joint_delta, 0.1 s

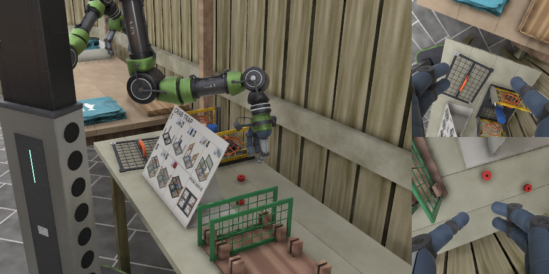R joints 74 -1 103 -22 -87 -121, 180 -600 1000, 19 15 -97, 67 70 24, 29, tips 0 -23 146, 12 22 146, -12 23 147. L joints 5 13 117 16 -92 161, 554 230 1183, 0 0 -100, 94 -34 0, 79, tips 0 49 146, 12 -48 147, -12 -48 147. Torso joints 832. Base. Camera -1006 -1081 1582, 81 45 -38, 49 -87 0

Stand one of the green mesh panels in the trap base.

R614488505537570312501t500500500i500500500m500500500 L500500500500500500501t500500500i500500500m500500500 B500500500
